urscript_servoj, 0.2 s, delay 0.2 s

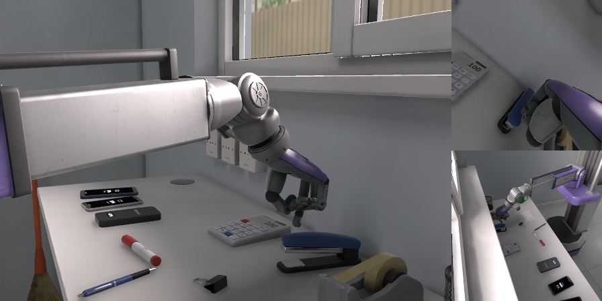R joints -22 94 213 -15 -60 26, 802 275 83, -1 0 -100, 100 0 -1, 0, tips 21 45 80, 17 52 120, 6 36 87, -8 31 78, -20 32 71. Torso joints 496. Camera 391 -331 314, 42 89 -16, 91 -43 0
servoj([-0.3836, 1.6415, 0.213, -0.2583, -1.0495, 0.4456])
rq_move(255)
set_thumb([0.021, 0.045, 0.080])
set_index([0.017, 0.052, 0.120])
set_middle([0.006, 0.036, 0.087])
set_ring([-0.008, 0.031, 0.078])
set_little([-0.020, 0.032, 0.071])
set_torso([0.496])

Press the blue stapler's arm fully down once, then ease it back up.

servoj([-0.4010, 1.7453, 0.194, -0.2553, -1.1544, 0.4342])
set_index([0.018, 0.050, 0.119])
set_middle([0.006, 0.036, 0.086])
set_little([-0.020, 0.032, 0.072])
